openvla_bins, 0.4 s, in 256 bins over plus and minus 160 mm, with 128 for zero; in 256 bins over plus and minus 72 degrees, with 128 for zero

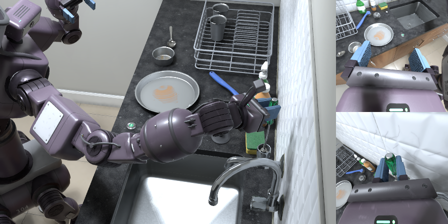R 264 -9 1143, 86 -14 49, 47 61 -64, 21. L -328 -384 1698, 71 68 -20, -69 59 -42, 94. Camera 1210, -3 -72 -69

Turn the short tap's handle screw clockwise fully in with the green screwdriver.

128 132 133 129 134 132 2 128 128 128 128 128 128 255
